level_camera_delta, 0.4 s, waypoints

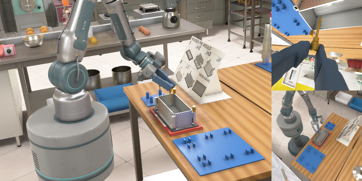R 114 640 1530, 71 67 -22, 31 -2 95, 15. Camera 830, -3 39 92, 100 8 0

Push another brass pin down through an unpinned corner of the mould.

R505514424499529500485
